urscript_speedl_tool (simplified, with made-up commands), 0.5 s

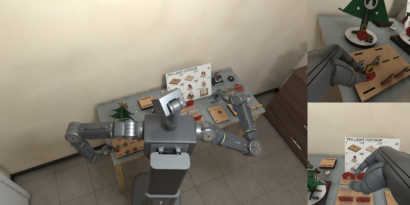R 449 1217 929, -64 77 -6, -9 0 100, 8, tips 12 25 105, 13 54 106, 5 37 62, -8 34 55, -18 33 50. L -199 1554 707, 76 64 9, 22 -12 -97, 0, tips 12 -34 104, 14 -47 106, 6 -37 57, -8 -34 51, -18 -33 46. Base. Camera 2436, 4 80 59, 100 -5 0

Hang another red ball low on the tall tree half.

right: speedl(in_tool([0.000, 0.000, 0.000, 0.00, 0.00, 0.00]), a=5)
right: rq_move(230)
right: set_thumb([0.000, 0.000, 0.000])
right: set_index([0.000, 0.000, 0.000])
right: set_middle([0.000, 0.000, 0.000])
right: set_ring([0.000, 0.000, 0.000])
right: set_little([0.000, 0.000, 0.000])
left: speedl(in_tool([0.102, -0.132, -0.158, -0.28, -0.11, 0.07]), a=5)
left: rq_move(255)
left: set_thumb([0.002, 0.000, 0.001])
left: set_index([0.000, 0.000, 0.000])
left: set_middle([0.000, 0.000, -0.003])
left: set_ring([-0.002, -0.002, -0.002])
left: set_little([0.000, -0.002, -0.001])
set_base([0.000, 0.000, 0.000])
